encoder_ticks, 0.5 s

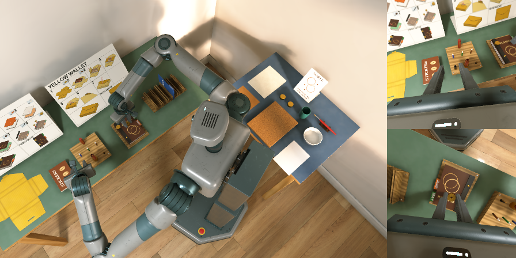R joints 97 13 -111 99 -86 70 -93, 565 4 94, 0 0 -100, 7 100 0, 23. L joints 24 54 -9 130 -119 86 17, 579 337 186, 58 -27 -77, -42 -91 0, 44. Torso joints 689. Base. Camera -71 398 1628, 19 -34 -92, -84 -54 3
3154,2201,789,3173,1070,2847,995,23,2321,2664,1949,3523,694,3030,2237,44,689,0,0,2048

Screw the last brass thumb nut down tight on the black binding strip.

3114,2118,791,3146,1040,2837,933,0,2322,2663,1947,3524,693,3031,2238,44,689,0,0,2048
